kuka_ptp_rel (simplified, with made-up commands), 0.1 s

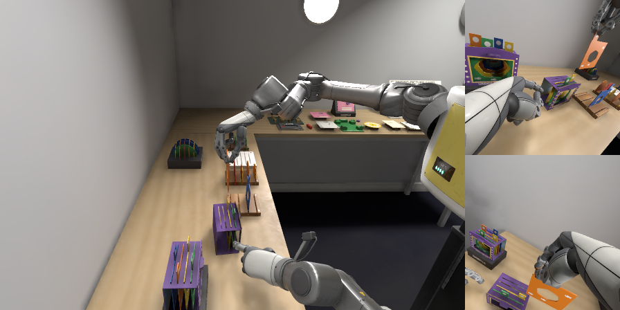R joints 67 64 -62 118 52 -62 74, 690 -169 1130, 9 23 -97, 99 10 12, 0, tips 17 42 134, 25 56 135, 7 55 135, -11 46 61. L joints 43 47 -70 109 28 -24 96, 606 5 926, -14 -75 -64, -98 19 0, 0, tips 27 -85 102, 31 -119 131, 6 -43 70, -10 -40 64. Torso joints 783. Base. Camera 712 522 1496, -4 -89 -46, -100 4 2

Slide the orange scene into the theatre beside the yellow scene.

R: PTP_REL {A1 -0.39, A2 -2.35, A3 -0.20, A4 -0.69, A5 -1.58, A6 -1.39, A7 0.46}
R: GRIP(0.2)
L: PTP_REL {A1 -0.52, A2 -0.50, A3 -0.14, A4 -0.82, A5 -0.33, A6 0.47, A7 -0.27}
SET_torso({t1 7.3})
